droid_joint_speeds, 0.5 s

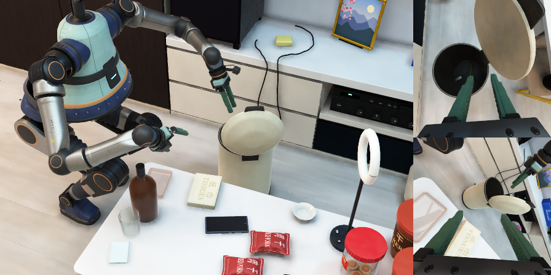R joints 31 38 -25 103 -95 81 -107, 450 -117 612, 10 74 -67, 58 50 64, 80. L joints 47 46 -54 101 48 -75 -129, 526 228 540, 42 -8 -90, 7 -99 12, 36. Torso joints 35. Camera 1120 -1350 1857, -31 69 -66, 92 40 -1

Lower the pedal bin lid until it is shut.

[0.00, 0.00, 0.00, 0.00, 0.00, 0.00, 0.00, 0.00, 0.35, -0.27, 0.17, 0.07, 0.09, -0.53, 0.41, 0.56, -0.002]
